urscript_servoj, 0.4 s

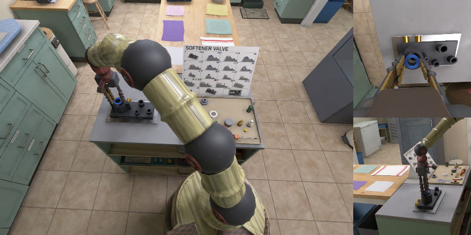R joints -25 34 19 70 0 57 46, 672 295 130, 0 0 -100, -36 -93 0, 45. Torso joints 266. Camera 45 174 861, 49 -17 -86, -32 -95 0
servoj([-0.4289, 0.5992, 0.3265, 1.2198, 0.0047, 0.9930, 0.7980])
rq_move(167)
set_torso([0.266])

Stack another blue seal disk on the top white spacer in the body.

servoj([-0.4254, 0.5960, 0.3284, 1.2234, 0.0045, 0.9907, 0.7944])
rq_move(174)
